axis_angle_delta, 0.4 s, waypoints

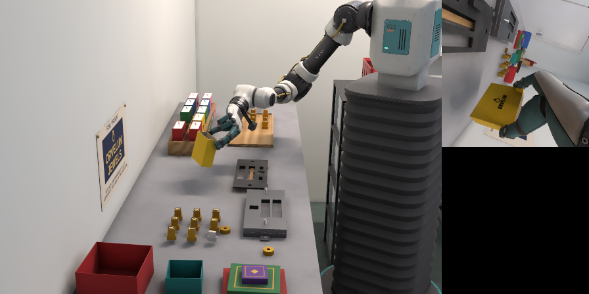R 533 -405 139, 78 -46 -42, 50 86 0, 85, tips 15 -3 125, 24 97 127, 7 97 125, -11 43 56, -22 41 51. Base. Camera 1951 600 738, -78 -53 -34, -57 82 0

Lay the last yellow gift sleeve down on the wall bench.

position: -0.1 0.1 0.1; rotation: -0.58 0.81 -0.10 0.1; gripper: 7.0; thumb: 0.1 1.5 0.2; index: -0.1 -0.3 0.0; middle: 0.0 -0.7 0.0; ring: 0.0 0.0 0.0; little: 0.0 0.0 0.0
base: -5.4 -3.1 -0.1
